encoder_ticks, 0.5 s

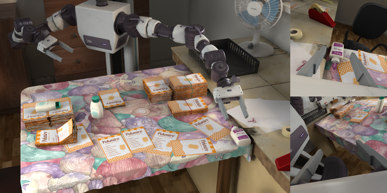R joints 46 53 -21 140 -64 29 -97, 324 -63 103, -14 90 -42, 99 15 -3, 104. L joints 51 92 -59 54 -19 0 -83, 458 903 75, 69 58 -43, 65 -76 0, 71. Torso joints 462. Camera 1708 1209 902, -75 -43 -50, -49 87 -2
2571,2653,1809,3636,1319,2381,948,104,2623,3097,1378,2667,1827,2045,1102,71,462

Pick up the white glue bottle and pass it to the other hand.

2583,2651,1813,3639,1318,2387,963,104,2615,3098,1404,2666,1810,2043,1092,71,450
